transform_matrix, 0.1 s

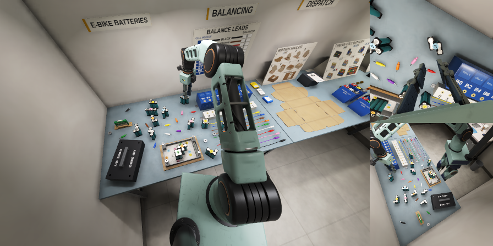R 652 193 130, -1 0 -100, 88 -47 -1, 34. Base. Camera -9 142 753, 56 6 -83, 10 -99 0
matrix: 0.467 0.884 -0.010 0.652 0.884 -0.467 -0.001 0.193 -0.006 -0.008 -1.000 0.130; gripper: 0.034
base: 0.000 0.000 0.000

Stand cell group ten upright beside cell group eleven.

matrix: 0.498 0.867 0.007 0.681 0.867 -0.498 0.001 0.192 0.004 0.006 -1.000 0.121
